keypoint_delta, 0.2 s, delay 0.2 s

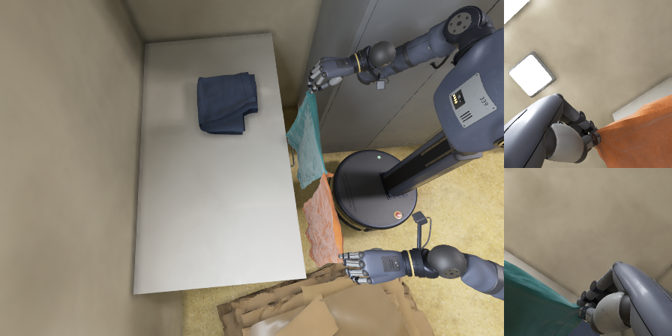R 185 798 554, -53 84 -12, -84 -54 -9, 0, tips 14 38 124, 22 50 126, 3 48 125, -13 47 122, -28 49 109. L 236 797 21, -50 87 1, 86 50 8, 0, tips 23 -44 123, 23 -56 127, 6 -42 121, -12 -47 122, -28 -49 109. Base. Camera 2025, -2 94 33, 100 2 0

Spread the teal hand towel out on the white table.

R500535501505503500497499499t507542475i496474487m502488493r500501500l500501500 L499536500501500500501500500t499464477i496532484m499503498r500500500l500499500 B500500500
